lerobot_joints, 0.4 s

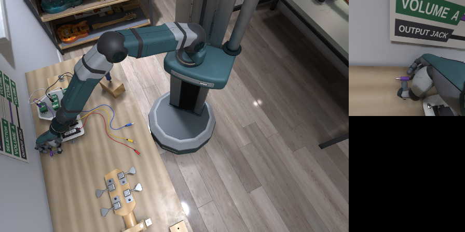R joints 38 65 73 -4 44, 671 -430 802, 47 16 -87, 32 -95 0, 14, tips 17 26 106, 18 67 107, 6 43 74. Torso joints 620. Base. Camera 697 146 1712, -41 -13 -90, -36 93 3
{"j1.pos": 37.8, "j2.pos": 64.9, "j3.pos": 73.3, "j4.pos": -4.4, "j5.pos": 43.8, "grip.pos": 15, "thumb_x.pos": 17.3, "thumb_y.pos": 25.9, "thumb_z.pos": 106.2, "index_x.pos": 17.6, "index_y.pos": 67.4, "index_z.pos": 107.5, "middle_x.pos": 6.5, "middle_y.pos": 43.3, "middle_z.pos": 74.2, "t1.pos": 620.1, "forward.pos": 0.0, "left.pos": 0.0, "turn_left.pos": 0.0}

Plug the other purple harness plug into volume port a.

{"j1.pos": 37.8, "j2.pos": 66.2, "j3.pos": 72.4, "j4.pos": -5.0, "j5.pos": 43.8, "grip.pos": 15, "thumb_x.pos": 17.2, "thumb_y.pos": 25.5, "thumb_z.pos": 106.3, "index_x.pos": 17.6, "index_y.pos": 67.5, "index_z.pos": 107.4, "middle_x.pos": 6.5, "middle_y.pos": 43.2, "middle_z.pos": 73.7, "t1.pos": 620.1, "forward.pos": 0.0, "left.pos": 0.0, "turn_left.pos": 0.0}
